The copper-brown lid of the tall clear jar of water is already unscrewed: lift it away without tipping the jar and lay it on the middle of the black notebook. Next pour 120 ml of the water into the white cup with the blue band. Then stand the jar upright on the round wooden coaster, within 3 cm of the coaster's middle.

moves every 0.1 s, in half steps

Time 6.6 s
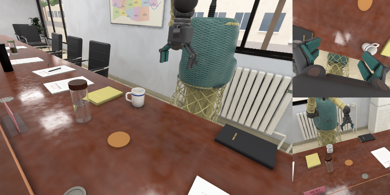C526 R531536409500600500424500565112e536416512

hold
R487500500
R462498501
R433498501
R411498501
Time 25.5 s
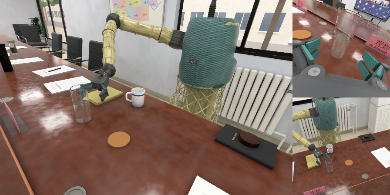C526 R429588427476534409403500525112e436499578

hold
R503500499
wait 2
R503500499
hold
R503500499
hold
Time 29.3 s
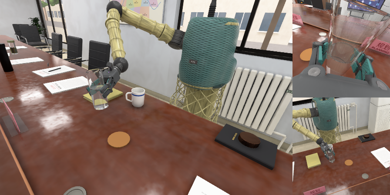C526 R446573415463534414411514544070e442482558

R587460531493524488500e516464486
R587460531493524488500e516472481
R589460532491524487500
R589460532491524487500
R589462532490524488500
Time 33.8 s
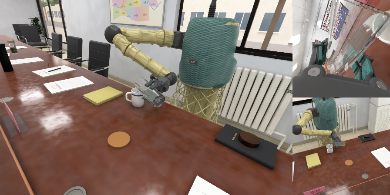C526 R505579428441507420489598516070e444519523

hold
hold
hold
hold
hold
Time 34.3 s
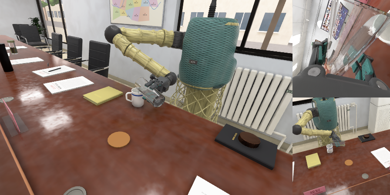C526 R505579428441507420489598516070e444519523

hold
hold
hold
hold
hold
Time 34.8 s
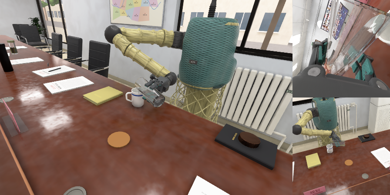C526 R505579428441507420489598516070e444519523

hold
R503502499505500504500
R503506499512500508500e503496495
R501510498518500513500
R501510498522500515500
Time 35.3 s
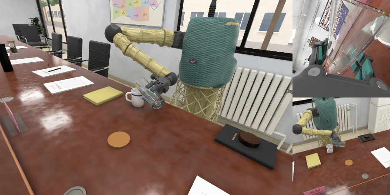C526 R505581428440511420482595527070e445518521

R496506494525498517500
R492502485529496519500
R484498470528490520500
R475496456526486519500
R469492449524486519500
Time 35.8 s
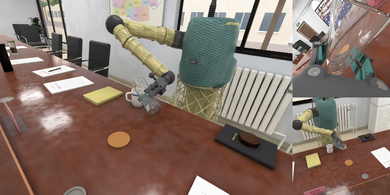C526 R501582420444520420462580547070e448504519

R470492447524484519500
R471492446524484519500e512444503
R468492447523484520500e516448499
R466490446523482522500e520448496
R466490446522482524500
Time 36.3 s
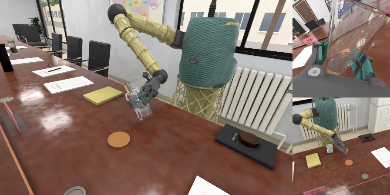C526 R491581404452528417439558555070e453489518

R468490447520484523500
R468492447520484523500
R468492447519484525500
R469492445518484527500
R471492446518484527500e533466474
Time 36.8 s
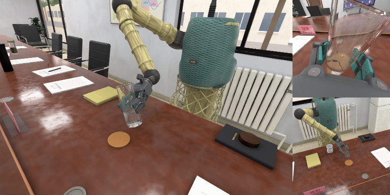C526 R482579389457532415420530552070e461477512

R468492447518484527500
R468492447516482526500
R469496449514484527500
R475516456511488523500
R483538467509490518500
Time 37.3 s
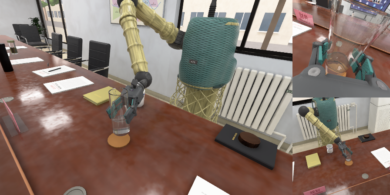C526 R475580376461534414410505543070e470472503

R490544484
R497532496501498503500e493530488
R501518503
hold
hold
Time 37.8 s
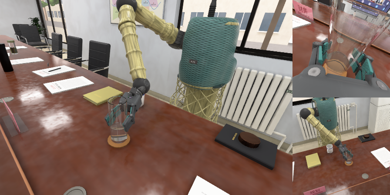C526 R473588374462534414408500540070e470478499

hold
hold
hold
hold
R499496502
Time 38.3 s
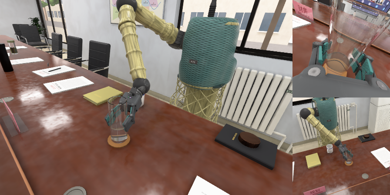C526 R473588374462534414408500540070e470478499

hold
hold
hold
R502500501
R502504501
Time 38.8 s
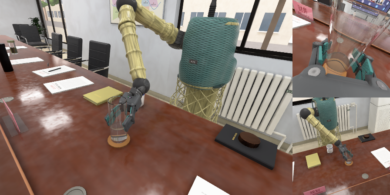C526 R473588374462534414408500540070e469478499

R502508501
R500510500
R499510502
R501508503
R502498501
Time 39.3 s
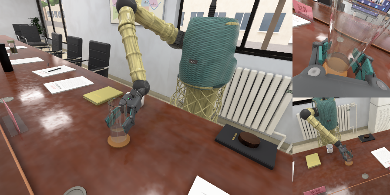C526 R473590374462534414408500540070e469480499

hold
hold
hold
hold
hold
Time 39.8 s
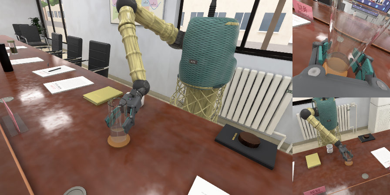C526 R473590374462534414408500540070e469479499

R500500500500500500540
R500500500500500500540
R500500500500500500540
R502500501500500500527
hold
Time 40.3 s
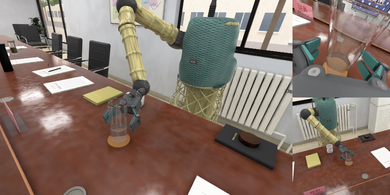C526 R473590374462534414408500540112e469479499

hold
R503498508
R510496525
R519490543
R526484560
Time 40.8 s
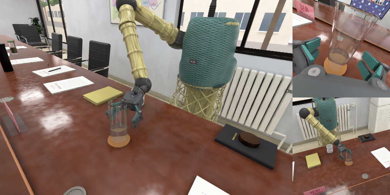C526 R476588381462534414408500540112e469477501

R529476568
R530462566e493458541
R526452555e498456541
R518458536e503460530
R509470518e504474520
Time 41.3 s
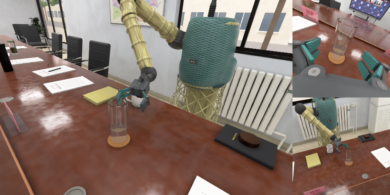C526 R482579395462534414408500540112e468466511

R504484506
hold
hold
hold
hold
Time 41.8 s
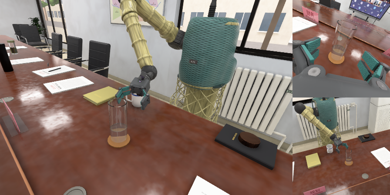C526 R483577396462534414408500540112e468464512

hold
hold
hold
hold
hold
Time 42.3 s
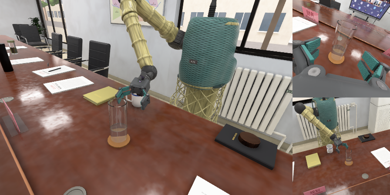C526 R483577396462534414408500540112e468464512

hold
hold
hold
hold
hold
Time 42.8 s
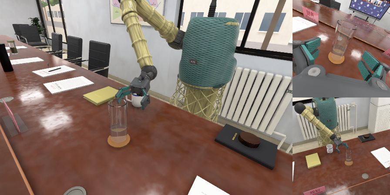C526 R483577396462534414408500540112e468464512

hold
hold
